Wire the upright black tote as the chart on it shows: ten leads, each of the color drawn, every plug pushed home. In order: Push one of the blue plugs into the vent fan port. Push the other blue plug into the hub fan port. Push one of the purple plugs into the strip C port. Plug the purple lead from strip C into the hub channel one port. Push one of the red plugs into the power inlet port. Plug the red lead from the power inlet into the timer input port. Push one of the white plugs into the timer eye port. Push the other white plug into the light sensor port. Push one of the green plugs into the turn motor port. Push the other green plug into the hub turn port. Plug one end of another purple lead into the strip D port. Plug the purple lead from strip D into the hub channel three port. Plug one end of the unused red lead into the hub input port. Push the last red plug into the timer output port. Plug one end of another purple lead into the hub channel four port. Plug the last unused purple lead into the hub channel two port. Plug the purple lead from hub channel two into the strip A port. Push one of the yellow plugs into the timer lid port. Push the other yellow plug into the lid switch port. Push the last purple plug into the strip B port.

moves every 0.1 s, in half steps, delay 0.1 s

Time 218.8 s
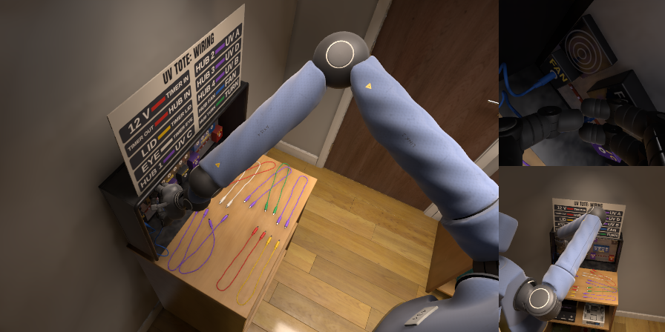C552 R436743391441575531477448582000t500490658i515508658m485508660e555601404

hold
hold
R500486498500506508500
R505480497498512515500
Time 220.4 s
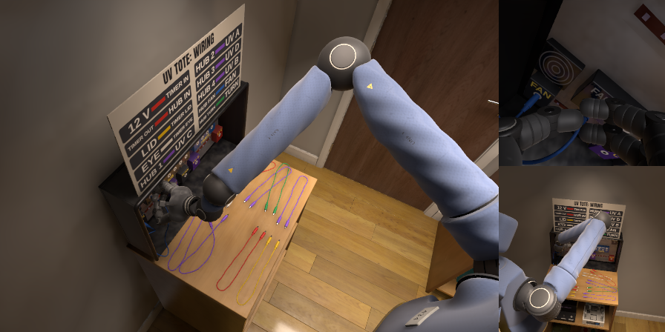C552 R436737392428557539509452587000t500490658i515507658m485508658e560608411

hold
Rt500509495i500498499
hold
R496496501t500504497i500503501m500498499
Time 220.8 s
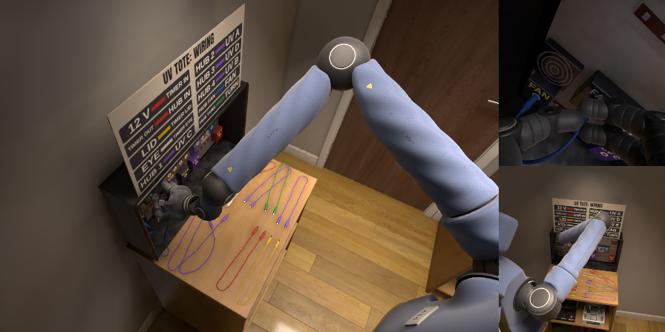C552 R436737392428557539509452587000t500490658i515505657m485508659e560608411

R500496498t500495499i500510502m500506500
R501496498t500489501i500514503m500512501
R505496495t500488502i500512502m500513502
R512498491t500491501
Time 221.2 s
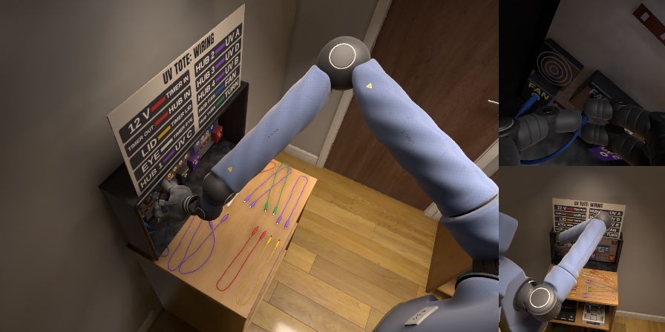C552 R436737392428557539509452587000t500488657i515511658m485510658e560608411

R517496487t500497500m500503500
R528488481
R539478474500502500500
R552468469492510500500
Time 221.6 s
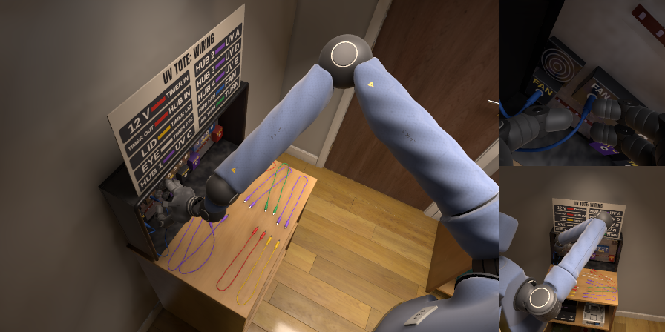C552 R439737391427557539509452587020t500478659i515520660m485520660e561606412

R561460464481518499500e519476503
R558464467470534495500e507478496
R550470471461548493500e496486491
R544482477457556494500e486494487
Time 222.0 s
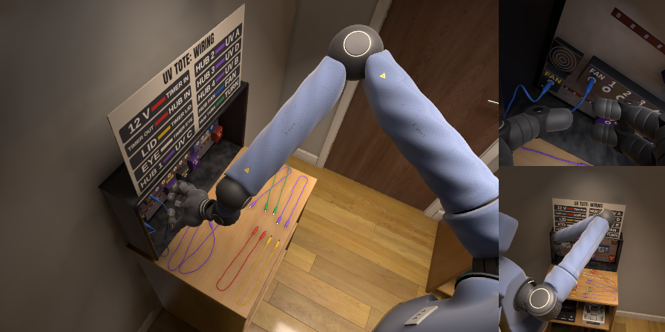C552 R452730384433563540521464591019t500478659i515520660m485520660e565601412

R544492485459560494500
R544504493462564495500
R541512500466568494500
R536522505469570493500
